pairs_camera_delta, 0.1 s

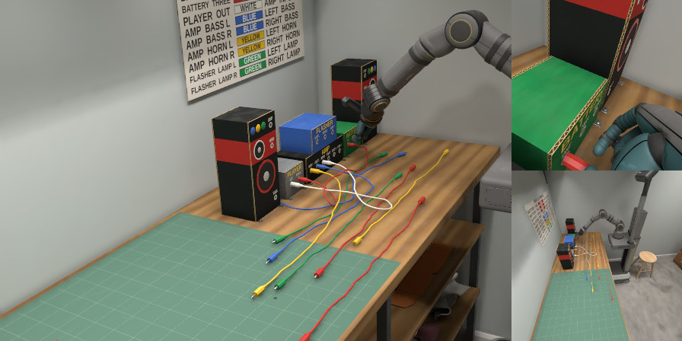R 310 -87 1909, -41 78 47, 54 -21 82, 7, tips 14 25 89, 15 52 92, 5 38 53. Base. Camera 664, -7 -93 -35

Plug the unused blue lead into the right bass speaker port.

position x=+14 y=-17 z=-12 rotation rx=-2.4 ry=-3.6 rz=-6.9 grip=+3 thumb thumb_x=+0 thumb_y=-2 thumb_z=+0 index index_x=-1 index_y=+4 index_z=+0 middle middle_x=+0 middle_y=-2 middle_z=+6 | base forward=+0 left=+0 turn_left=+0.0
